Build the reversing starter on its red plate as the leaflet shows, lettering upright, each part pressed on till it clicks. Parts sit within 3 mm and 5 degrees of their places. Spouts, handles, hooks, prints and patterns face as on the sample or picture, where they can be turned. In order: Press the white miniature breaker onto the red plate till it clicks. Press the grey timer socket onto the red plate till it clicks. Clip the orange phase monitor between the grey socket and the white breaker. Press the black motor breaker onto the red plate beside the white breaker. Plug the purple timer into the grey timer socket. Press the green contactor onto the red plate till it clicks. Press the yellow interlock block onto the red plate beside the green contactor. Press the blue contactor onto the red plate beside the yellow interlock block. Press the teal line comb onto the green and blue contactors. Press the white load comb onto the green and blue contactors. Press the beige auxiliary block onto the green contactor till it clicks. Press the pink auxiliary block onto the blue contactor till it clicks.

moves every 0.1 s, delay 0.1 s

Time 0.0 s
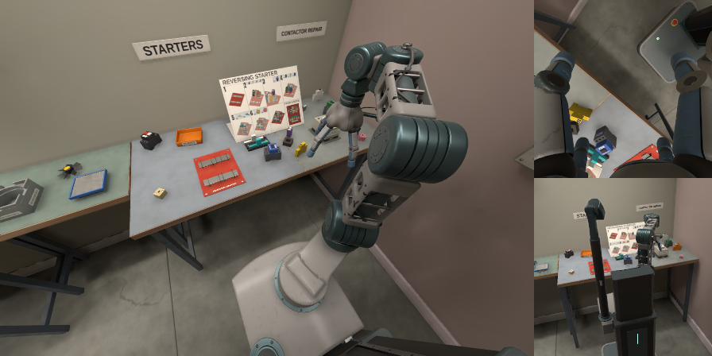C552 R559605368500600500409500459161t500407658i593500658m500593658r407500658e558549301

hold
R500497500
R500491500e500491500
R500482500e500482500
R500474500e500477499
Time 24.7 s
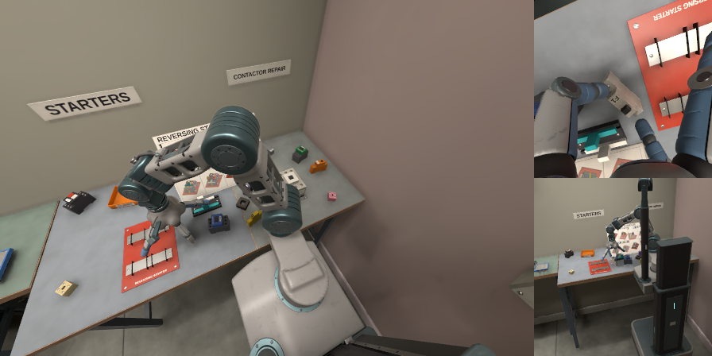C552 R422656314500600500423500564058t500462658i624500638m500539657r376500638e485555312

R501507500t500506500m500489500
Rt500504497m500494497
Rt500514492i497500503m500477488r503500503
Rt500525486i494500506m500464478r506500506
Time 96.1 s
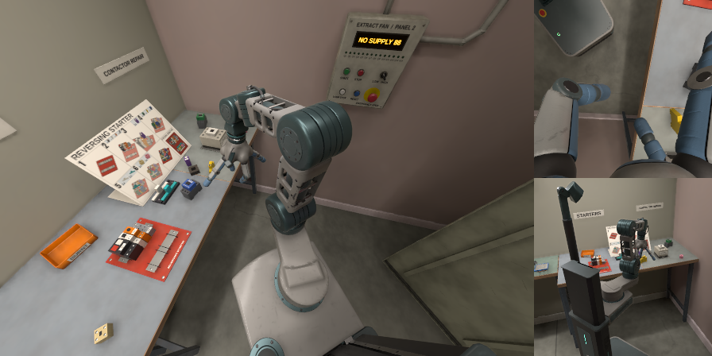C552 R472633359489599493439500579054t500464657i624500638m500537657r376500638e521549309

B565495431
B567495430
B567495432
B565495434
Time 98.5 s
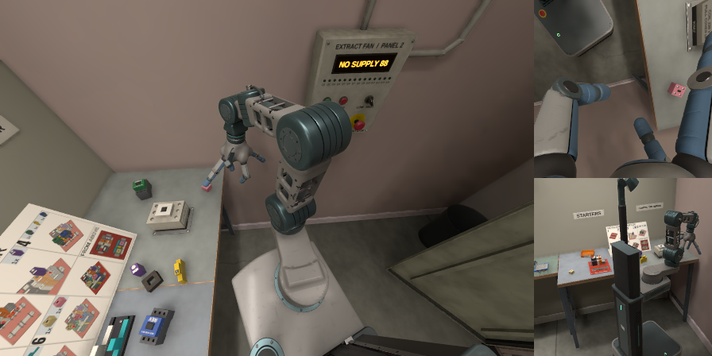C552 R472633359489599492439500579054t500464657i624500638m500537657r376500638e520549309

B511500575
B511500579
B511500582
B512500585
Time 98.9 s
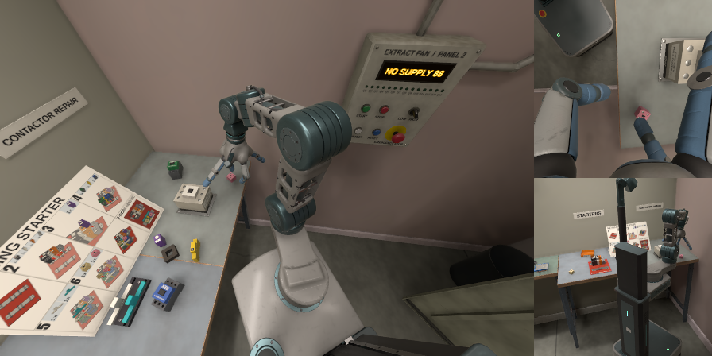C552 R472633359489599492439500579054t500464657i624500638m500537657r376500638e521549309

B512500586
B512500588
B512500588
R499500500 B513500588
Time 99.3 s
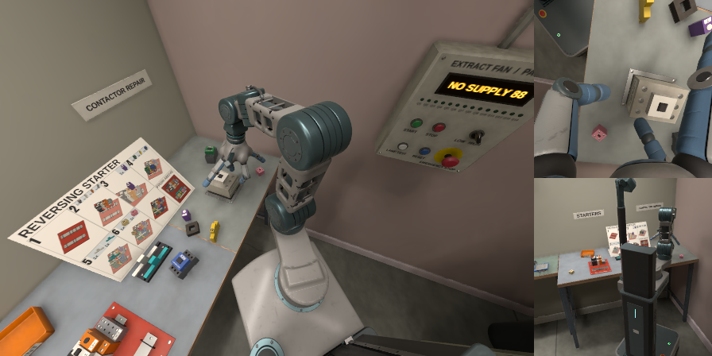C552 R472633359489599492439500579054t500464657i624500638m500537657r376500638e520549309

B513500587
R500500500 B512500586
B512500584
B512500581
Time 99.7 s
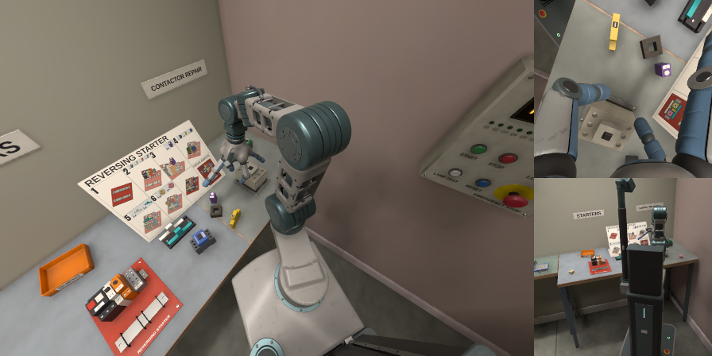C552 R472633359489599492439500579054t500464657i624500638m500537657r376500638e520549309

B511500578
B510500574
B510500569
B510500563
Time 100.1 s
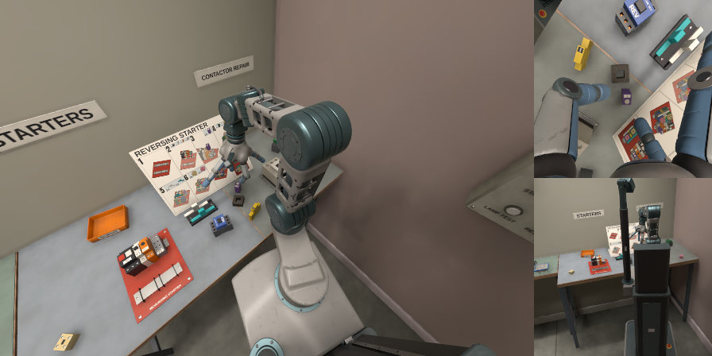C552 R472633359489599492439500579054t500464657i624500638m500537657r376500638e519549309

B509500558
B508500553
R501500500 B507500546
B506499538
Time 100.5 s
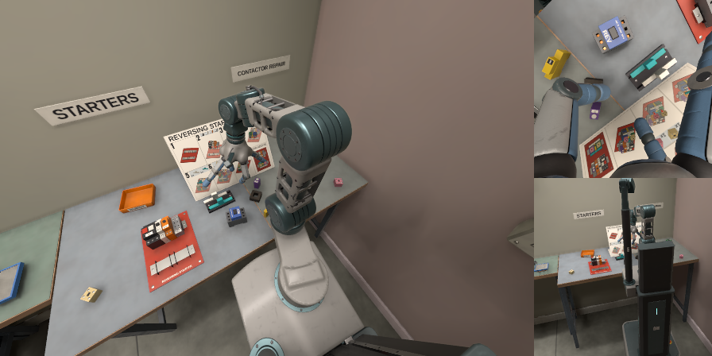C552 R472633359489599492439500579054t500464657i624500638m500537657r376500638e520549309

B504499531
B503499524
B503499516
R501500501 B502499507
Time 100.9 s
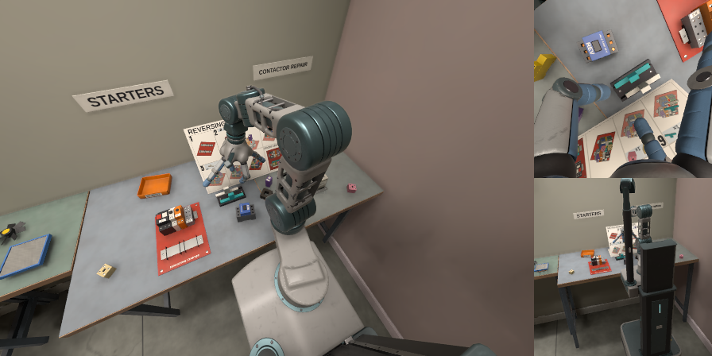C552 R472633359489599492439500579054t500464657i624500638m500537657r376500638e521549309

hold
hold
hold
hold
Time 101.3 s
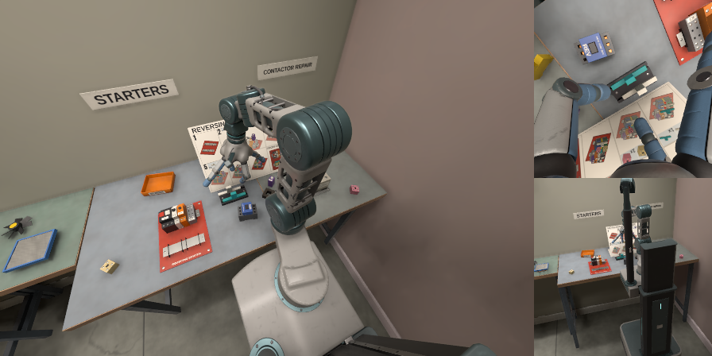C552 R472633359489599492439500579054t500464657i624500638m500537657r376500638e520549309

hold
hold
R504503502500502500500t500504500m500495500 B500500500
R509506505500504500500
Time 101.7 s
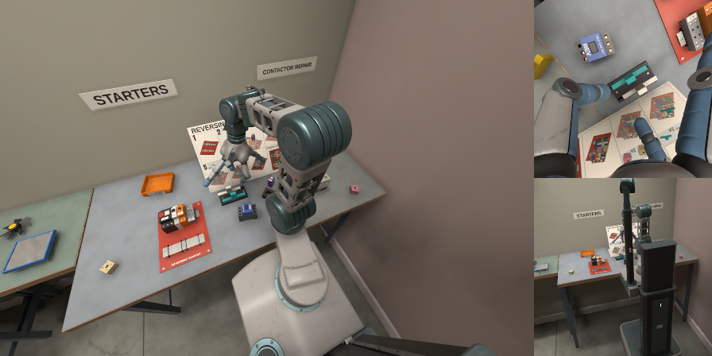C552 R472633359489599492439500579054t500464657i624500638m500537657r376500638e521549309

R515508507499510501500t500502500m500496499
R517509508499515501500t500510497i498500502m500483494r502500502
R518510509500517501500t500504499i499500500m500493498r500500501
R518511509500518501500t500510496i497500502m500485494r503500503
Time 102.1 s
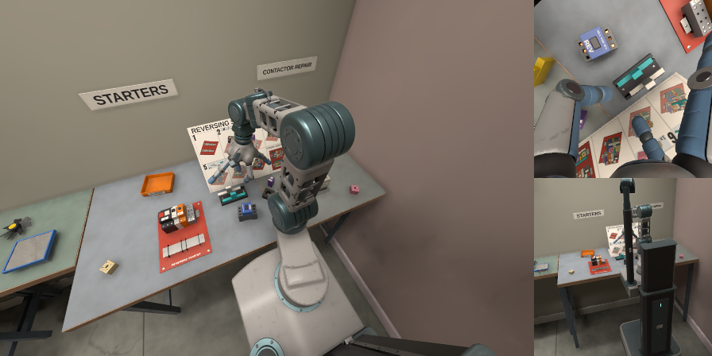C552 R476636361488599493448500585046t500467657i624500638m500532657r377500638e522549309

R518511508500518502500t500495502i501500499m500509503r499500499
R518510509500518502500i502500498
R518510509500518501500m500511504
R518511509500517501500
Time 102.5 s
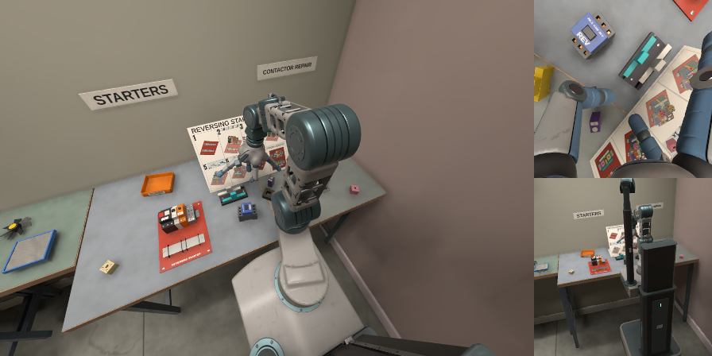C552 R485641366484599496475499597038t500470657i623500639m500527656r377500639e524549308

R518511508500517501500
R518510508500518502500
R518510508500518502500
R518510509500517501500
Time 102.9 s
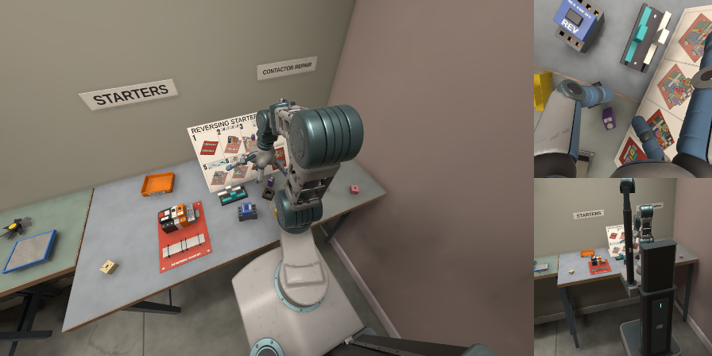C552 R493646370481598501501500600045t500468657i624500638m500531657r376500638e525549309

R518511509500517501500
R517511509501518501500
R518511508501518501500
R517511508501517501500
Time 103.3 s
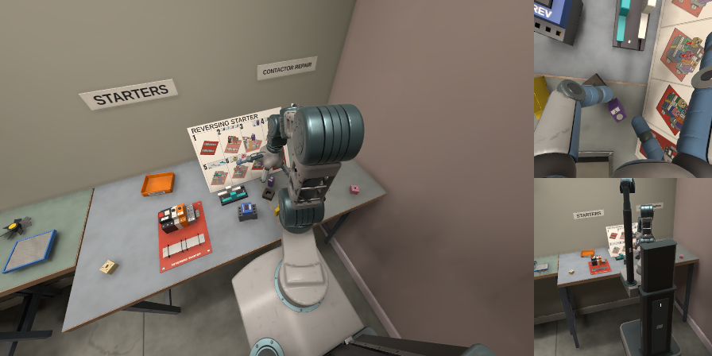C552 R499650373480598505524500597045t500468657i624500638m500532657r376500638e526549310

R513510506500512501500
R509509504500506501500
R505506502
R501502501501501500500
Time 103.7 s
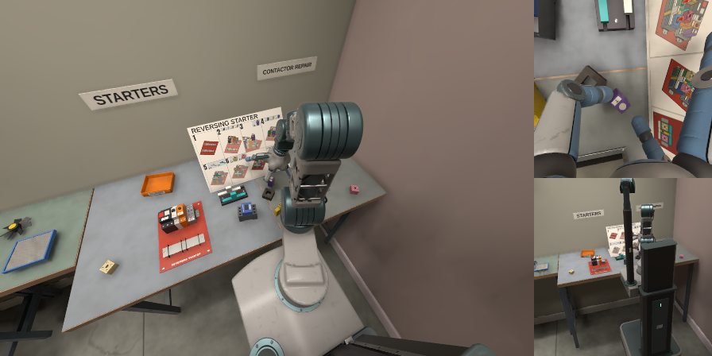C552 R506655376480597510544501590045t500468657i624500638m500532657r376500638e527549313

hold
hold
R500503500
R500507500
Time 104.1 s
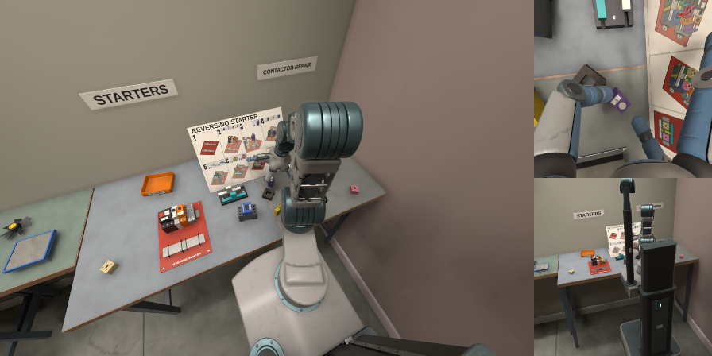C552 R506655377480597511545500589045t500468657i624500638m500532657r376500638e527549313

R500511500500500499500
R500514500t500506500m500495500
R500513500t500512500m500489500
R500509499t500512500m500489500
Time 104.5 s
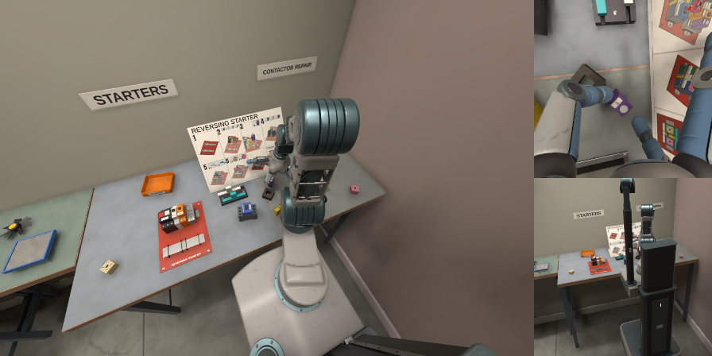C552 R506660377480598510545500589043t500469657i624500638m500531657r376500638e526549316

R500504499m500492500
Rt500507497i498500502m500489495r502500502
Rt500517490i494500506m500474484r505500505
Rt500525483m500461472r507500506
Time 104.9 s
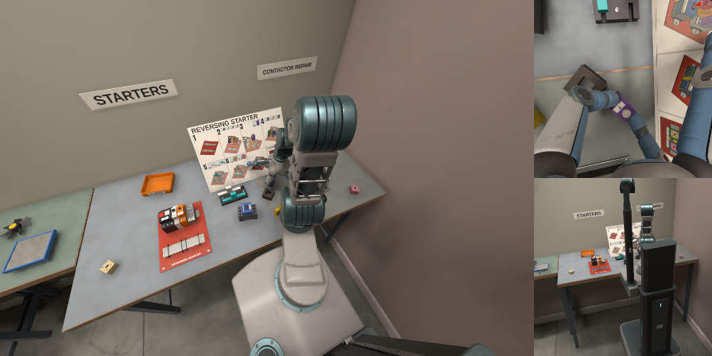C552 R506662377480597511545499589025t500479658i624500638m500523658r377500638e526549318

Rt500525484i493500506r507500505
R500494500t500525485i493500505m500461473r507500505
R500487500i493500505r507500505
R499475500500498500500i493500505r507500505
